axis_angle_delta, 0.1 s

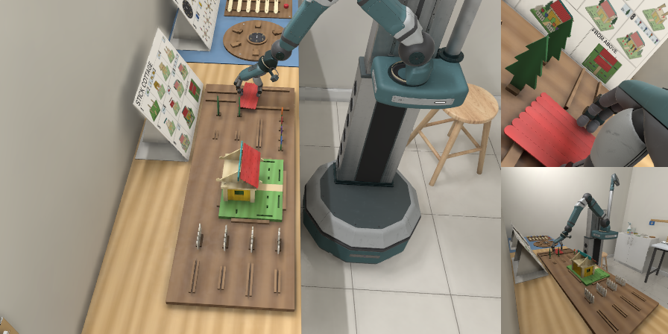R -2 -560 51, -1 0 -100, -13 -99 0, 52, tips 14 10 124, 21 76 125, 4 79 125. Base. Camera 1398 -474 1258, -65 -4 -76, -6 100 1

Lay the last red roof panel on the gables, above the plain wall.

position: 0.0 0.0 1.3; gripper: 3.7; thumb: 0.2 1.4 -0.2; index: -0.1 -0.9 -0.2; middle: 0.0 -0.4 -0.1
